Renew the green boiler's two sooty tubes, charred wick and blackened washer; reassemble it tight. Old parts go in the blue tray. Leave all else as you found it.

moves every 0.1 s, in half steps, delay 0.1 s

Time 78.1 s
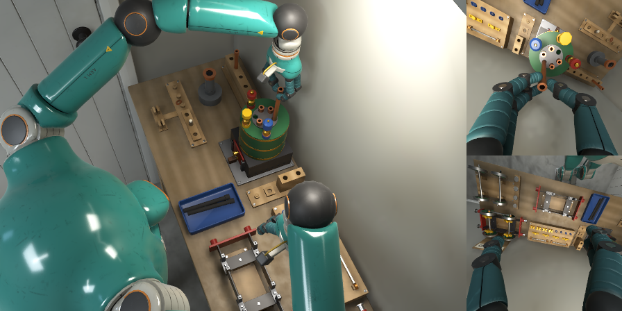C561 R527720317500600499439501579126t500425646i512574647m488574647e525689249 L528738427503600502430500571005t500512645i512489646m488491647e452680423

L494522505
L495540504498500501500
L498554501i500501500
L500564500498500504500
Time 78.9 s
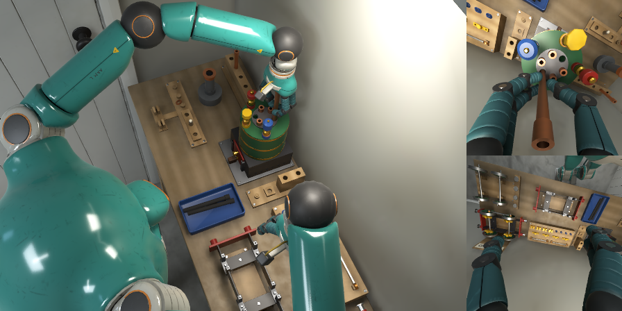C561 R527720317500600499439501579126t500425646i512574647m488574647e525689249 L527757427500600501430500571005t500512645i512489646m488490647e454686427

L500526500
L500524500
L498530501
L498526501
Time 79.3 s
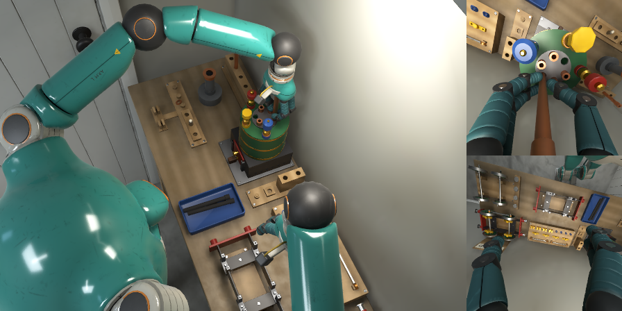C561 R526720317500600499439501579126t500425646i512574647m488574647e525689249 L527761427500600500430500571006t500512645i512489646m488488647e454688428

hold
hold
L500506500t500501500i500499500
L500486500t500507500i500493500m500494500
L500464500
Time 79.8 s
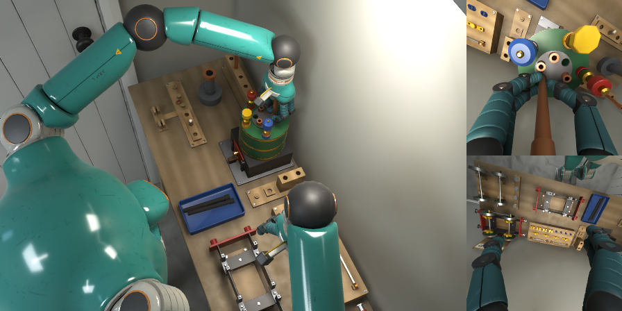C561 R526720317500600499439501579126t500425646i512574647m488574647e525689249 L527763427500600500430500571006t500512645i512489646m488488647e455689428

L501442502
L500434500
L500434500
L500438500
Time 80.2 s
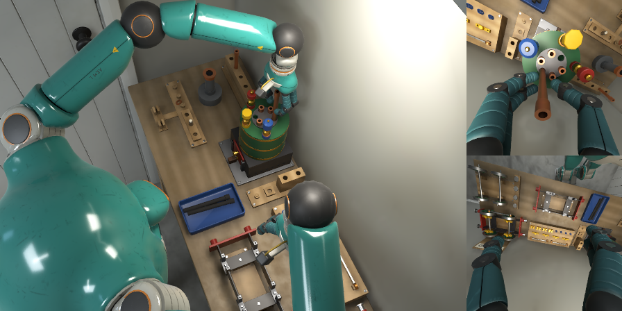C561 R526720317500600499439501579126t500425646i512574647m488574647e525689249 L527752427500600500430500571019t500519645i512483646m488483647e453685426

L500438500
L500442500
L502454499
L502468499
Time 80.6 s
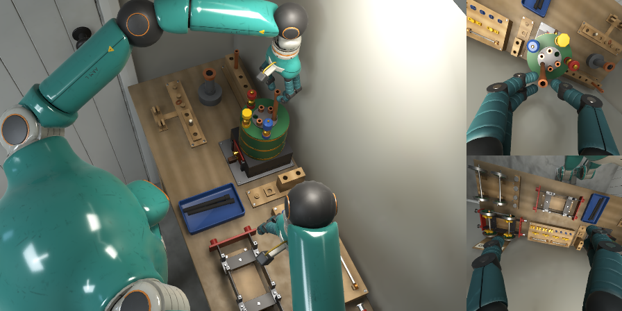C561 R527720317500600499439501579126t500425646i512574647m488574647e525689249 L527738427500600500430500571019t500519645i512483646m488482647e453682424

L504482495498500497500
L510492490497500492500
L515500486495500486500
L517504482493500485500
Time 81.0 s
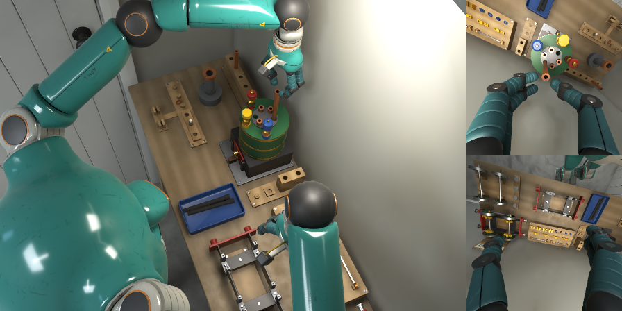C561 R527720317500600499439501579126t500425646i512574647m488574647e525689249 L528733426503600499430503571019t500519645i512482646m488482647e453680423

L511502489495500491500
L505500496498500497500
hold
hold
